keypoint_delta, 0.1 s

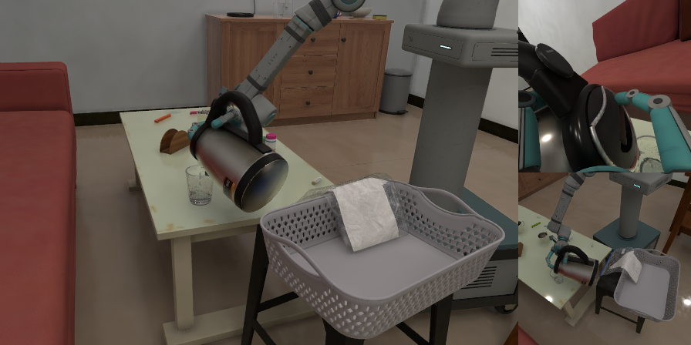R -136 380 1077, -55 9 -83, -49 77 41, 111, tips 0 -79 178, 27 15 175, -65 56 176. Camera 988, 1 39 92, 100 -3 0

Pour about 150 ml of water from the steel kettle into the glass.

R499497501489507509513494490t500529499i484491493m530465500
